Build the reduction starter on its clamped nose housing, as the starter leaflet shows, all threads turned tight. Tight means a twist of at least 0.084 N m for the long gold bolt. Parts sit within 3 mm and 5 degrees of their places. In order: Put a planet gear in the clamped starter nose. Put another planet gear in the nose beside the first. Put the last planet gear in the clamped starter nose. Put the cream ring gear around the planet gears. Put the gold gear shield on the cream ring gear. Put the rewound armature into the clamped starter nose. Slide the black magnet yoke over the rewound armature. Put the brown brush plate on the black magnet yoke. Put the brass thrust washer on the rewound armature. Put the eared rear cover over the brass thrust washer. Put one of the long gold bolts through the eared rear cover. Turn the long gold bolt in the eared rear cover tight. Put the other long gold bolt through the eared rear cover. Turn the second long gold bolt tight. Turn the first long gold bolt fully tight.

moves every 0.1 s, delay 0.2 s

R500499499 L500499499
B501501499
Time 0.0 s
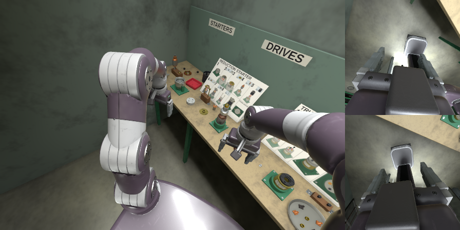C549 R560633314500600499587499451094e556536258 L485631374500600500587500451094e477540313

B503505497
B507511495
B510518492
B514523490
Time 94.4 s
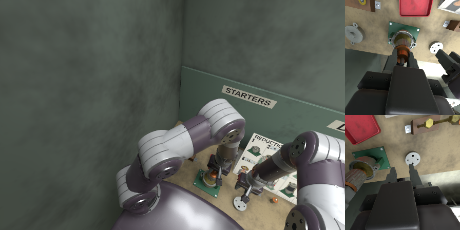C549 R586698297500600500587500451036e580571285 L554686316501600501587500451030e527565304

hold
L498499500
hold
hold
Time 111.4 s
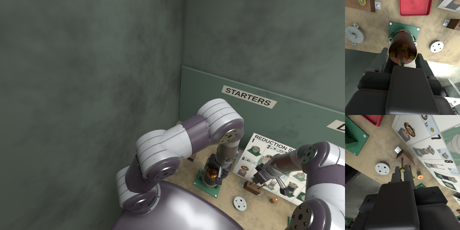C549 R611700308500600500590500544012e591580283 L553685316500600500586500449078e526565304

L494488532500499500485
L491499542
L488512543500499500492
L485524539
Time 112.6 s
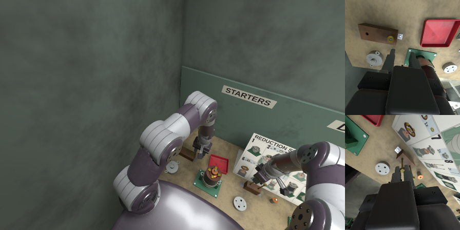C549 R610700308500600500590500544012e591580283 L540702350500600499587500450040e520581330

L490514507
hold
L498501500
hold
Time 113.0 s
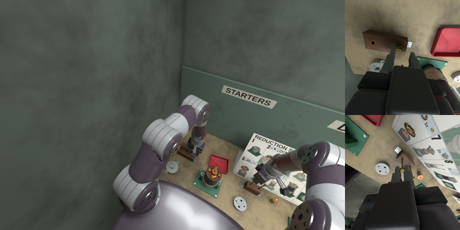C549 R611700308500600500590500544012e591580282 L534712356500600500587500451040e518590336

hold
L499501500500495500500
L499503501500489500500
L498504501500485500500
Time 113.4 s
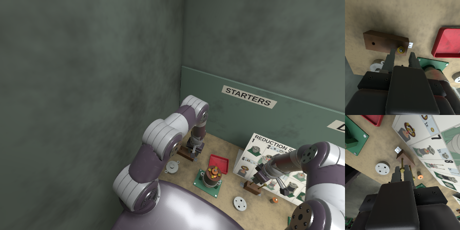C549 R610700308500600500590500544012e591580283 L533713356500600500587500451040e518590337

L498505501500484500500
L498505501500483500500
L498506500500484500500
L498508500501490499500
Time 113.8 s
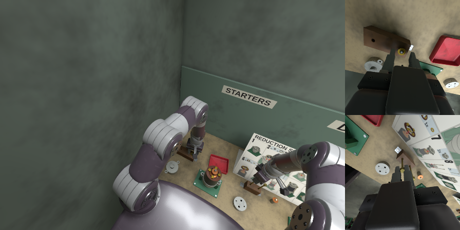C549 R611700308500600500590500544012e591580283 L533715356500600500595500468040e517592337

L499510500501496499500
L499507500500499500500
L499503499
hold
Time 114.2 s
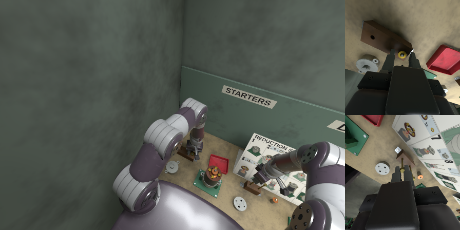C549 R611700308500600500590500544012e591580283 L533718357500600500599500483040e518595338

L499499499
L499499499500500500460
hold
hold
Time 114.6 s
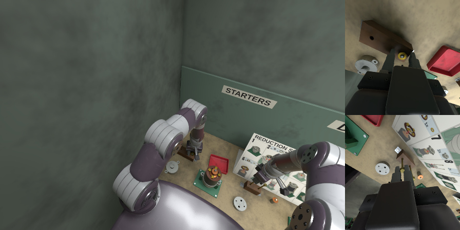C549 R611700308500600500590500544012e591580283 L533719357500600500599500484040e518596338

hold
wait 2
L499490500
L499481499
L500476498
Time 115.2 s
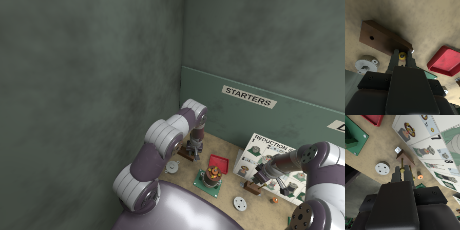C549 R611700308500600500590500544012e591580283 L533719357500600500599500484022e518596338

L501476495
L504474491500502500500
L507471485500504500500
L511468477500506500500
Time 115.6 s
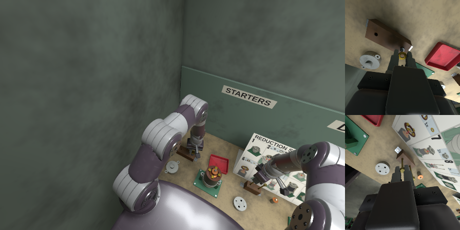C549 R611700308500600500590500544012e591580283 L533711356500600500599500484022e517589336

L514465470500507500500
L515463467499508500500
L516463466499508500500
L516463466499509500500
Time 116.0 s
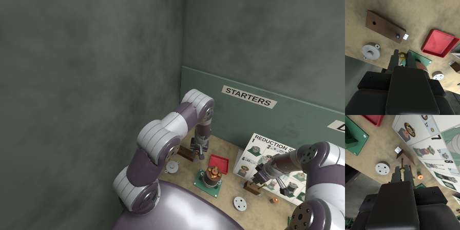C549 R611700308500600500590500544012e591580283 L537698348500600501597500476022e518576328

L516463466499509500500
L516464467499508500500
L516467467499507500500
L516474468499508501500
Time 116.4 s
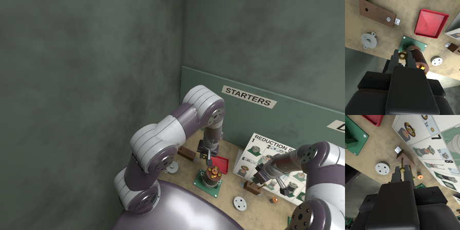C549 R611700308500600500590500544012e591580283 L544683334500600501594500465022e518563315

L515482470499508500500
L512493474499506500500
L509501480500504500500
L505507489500503500500
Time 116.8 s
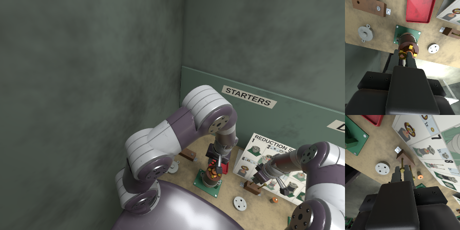C548 R611700308500600500590500544012e591580283 L551672321500600501589500454022e517556304

L501508495
L499505499
hold
hold
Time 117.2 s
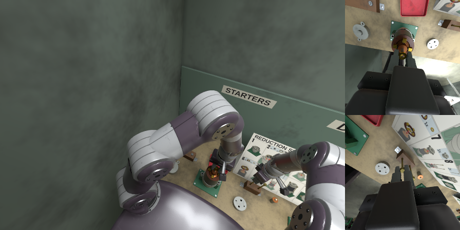C548 R611700308500600500590500544012e591580283 L553674316500600500587500451022e520557302

hold
L499505499
L499510500500500499500
L499512500
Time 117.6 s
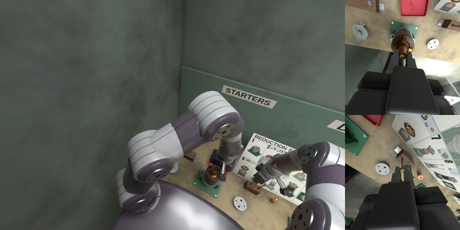C548 R611700308500600500590500544012e591580283 L554674316500600500587500451022e520558302

L499511500
L499511499
L498509499
L498505499
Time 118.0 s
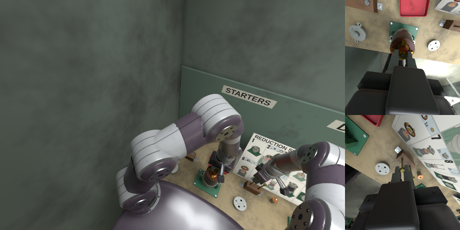C549 R611700308500600500590500544012e591580283 L554679316501600500587500451022e522561303

hold
hold
L499500500500500500514
hold
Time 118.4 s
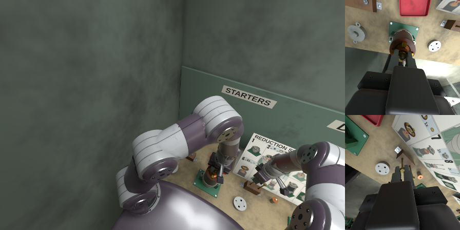C548 R611700308500600500590500544012e591580283 L554681316501600500587500451022e524562303

hold
hold
L499493499
L498483499
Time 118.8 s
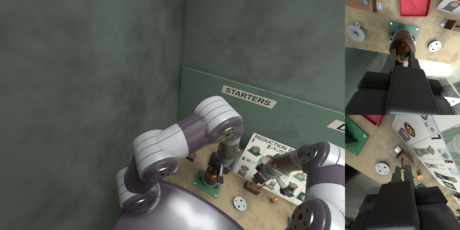C549 R610700308500600500590500544012e591580283 L554682316500600500587500451036e524563303

L492478502500500500503
L479479507
L468489512
L460504515
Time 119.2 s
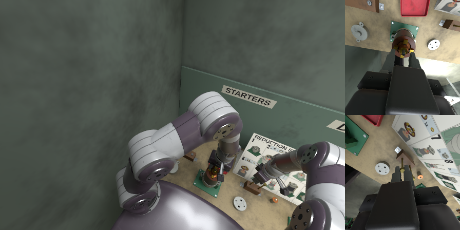C548 R611700308500600500590500544012e591580283 L552675317501600500587500451039e520559302

L458519516500500501505
L460528515
L462533514500500500500
L462535513
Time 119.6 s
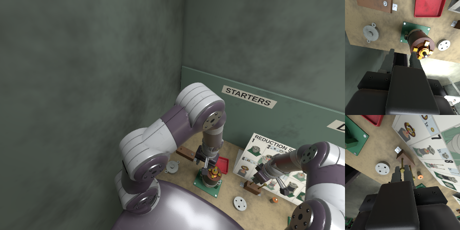C548 R611700308500600500590500544012e591580283 L537678323500600500587500451044e514556307

L463535513501500500504
L463535513
Re500500499 L462535513e494531537
L463535513e489533538
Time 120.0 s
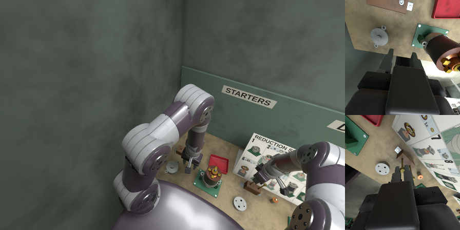C549 R611700308500600500590500544012e591580283 L522693329500600500587500451048e513565319

L465534513500500500500e485534536
Re500501501 L466533512e480533530
L471527510
L478520507
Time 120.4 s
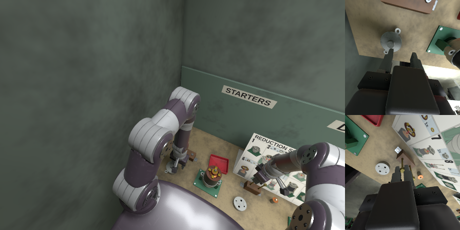C549 R611700308500600500590500544012e591580282 L507707335500600499587499451048e508579334

L486512504
hold
L498501499
hold
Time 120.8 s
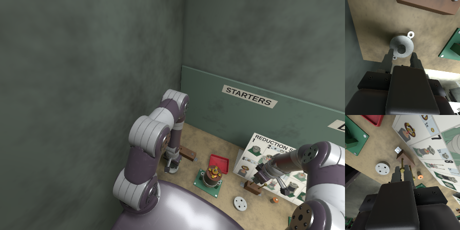C549 R611699308500600500590500544012e591579282 L499714338500600500587500451048e501587341

hold
hold
L499509501
L499518502
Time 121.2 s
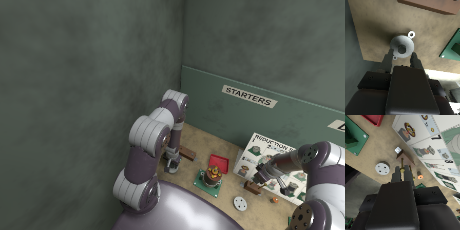C549 R611699308500600500590500544012e591579283 L499714338500600500587500451048e501587341

L499521501
L500517500
L500510499
hold
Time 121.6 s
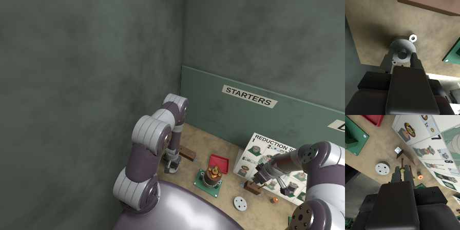C549 R611699308500600500590500544012e591579282 L499721338500600500587500451048e501593343

hold
L499499499500500500460
L499499499500500500460
L499499500500500500460
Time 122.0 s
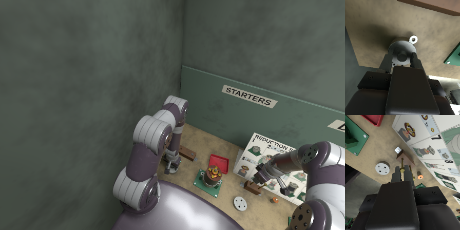C549 R611699308500600500590500544012e591579283 L499723338500600500587500451048e502596344

L500499500500500500490
L500499499500500500490
L500499499500500500490
hold
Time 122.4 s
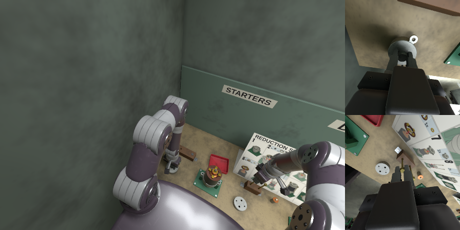C549 R611699308500600500590500544012e591579282 L499723338500600500587500451026e502596344

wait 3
L501487499
L503475498
L510466495500506500500
L518462491500513500500
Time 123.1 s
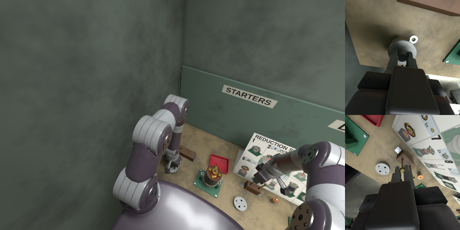C549 R611699308500600500590500544012e591579282 L500720338500600500587500451026e502594343

L525458488500517500500
L528456488500518499500
Re500500499 L529456487500519499500e514459471
L529456488500519500500e509460468
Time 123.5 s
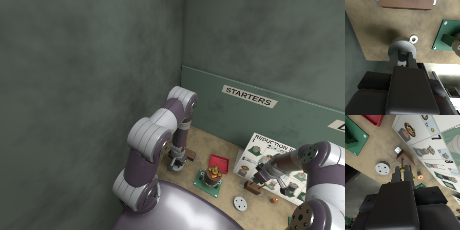C549 R611699308500600500590500544012e591579283 L508704335500600500577500436026e506579335

L529457488500519500500e503464465
L528459487500519500500
L527460487499519500500
L527462489499518500500
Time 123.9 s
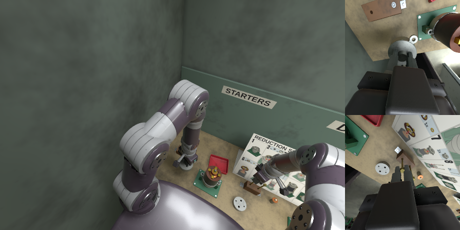C549 R611700308500600500590500544012e591581282 L520687330500600501557500418026e509563321

L527464489500517500500
L528466488500517500500
L529471488499518500500
L530478488499518499500
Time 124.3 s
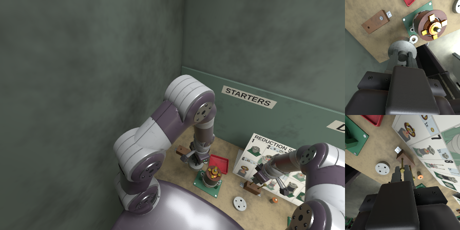C549 R611700308500600500590500544012e591581282 L531672325500600501535501406026e508552309

L531486487500519499500
L530491488500519500500
L526495489500517500500
L522497491500515499500
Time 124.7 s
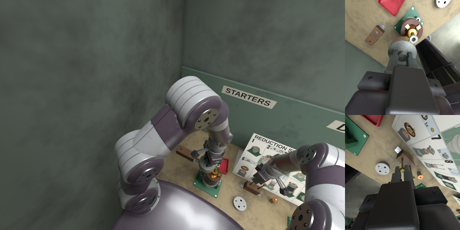C549 R611700308500600500590500544012e591581283 L544664320500600500509500400026e509549302

L517500492500512499500
L512503494500508499500
L506505497500504500500
L502507499
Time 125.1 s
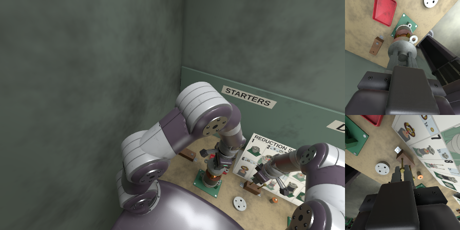C548 R611700308500600500590500544012e590581283 L552663316500600500490500401026e513550300

hold
L499501499500500499500
hold
hold
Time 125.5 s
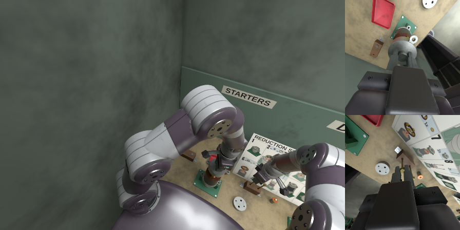C549 R610700308500600500590500544012e590581282 L554666316500600500488500401026e516552300

L498505499500499500500
L498511499
L499516499500499500500
L499517499
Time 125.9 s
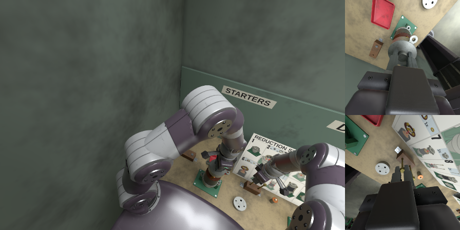C548 R611700308500600500590500544012e591581283 L554668316500600500488500401026e516553300

L499517499
L498515499
L498513499
L498511500
